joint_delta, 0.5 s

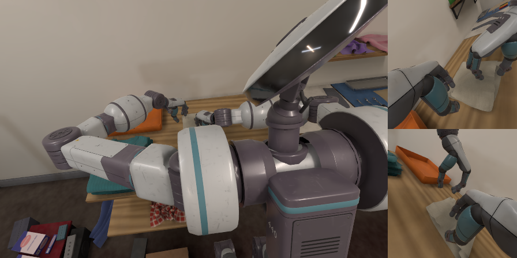R joints 88 27 -90 114 15 -68 72, 654 129 830, 21 9 -97, 88 42 23, 43, tips 21 26 153, 30 89 154, 6 89 154. L joints 94 63 -85 104 81 -35 -5, 732 245 870, 9 -9 -99, -71 69 -12, 42, tips 21 -27 153, 30 -89 155, 6 -89 155. Torso joints 453. Base. Camera -178 213 1660, 71 -3 -71, -11 -99 -6

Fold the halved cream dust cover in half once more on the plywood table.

R530511504495583507461500t500500500i500500500m500500500 L474488518570236417869501t500500500i500500500m500500500 T501 B500500500
